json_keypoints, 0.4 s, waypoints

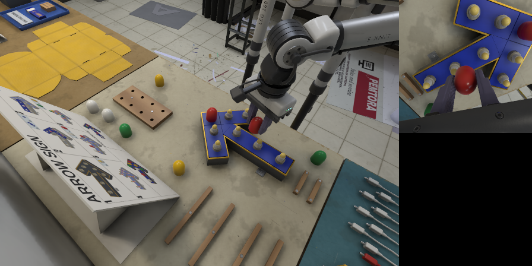R 599 104 120, 0 -1 -100, -25 -97 1, 33. Base. Camera 977 205 548, -48 -36 -80, -64 77 4
{"arm": {"points": [599.4, 104.5, 240.4, 605.3, 129.5, 120.3, 592.4, 78.3, 120.6]}, "base": [0.0, 0.0, 0.000]}

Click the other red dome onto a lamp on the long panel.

{"arm": {"points": [602.1, 127.5, 222.7, 606.9, 147.7, 102.7, 596.7, 107.4, 102.7]}}
